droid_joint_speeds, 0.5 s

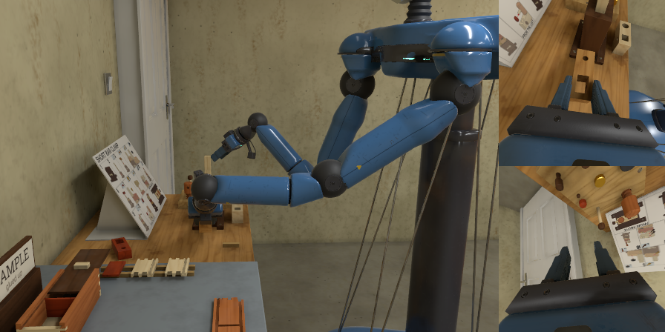R joints 45 12 123 0 -85 0, 457 -594 176, 54 -54 -64, 71 71 0, 46. L joints -20 48 44 50 -85 96, 617 -164 77, -16 -75 -64, -98 22 0, 38. Torso joints 544. Base. Camera 911 1090 540, -32 -92 -23, -94 33 0

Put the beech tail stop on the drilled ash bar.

[0.00, 0.00, 0.00, 0.00, 0.00, 0.00, 0.52, -0.07, 0.11, 0.54, 0.00, -0.38, 0.52, 0.74, 0.000, 0.000, 0.000, 0.000]
